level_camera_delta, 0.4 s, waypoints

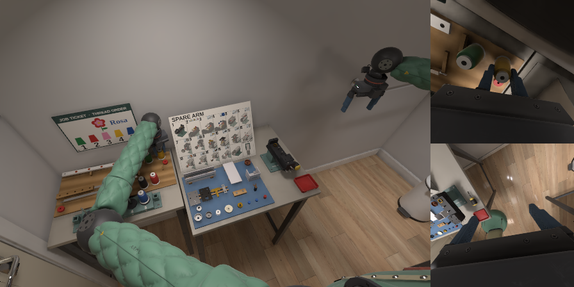R 614 533 716, 0 100 0, 99 0 13, 110. L -295 818 712, 0 100 0, 83 0 55, 34. Base. Camera 1722, 0 73 69, 100 0 0

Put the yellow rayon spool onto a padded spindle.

R500500500 L498481493500500500496 B500500500
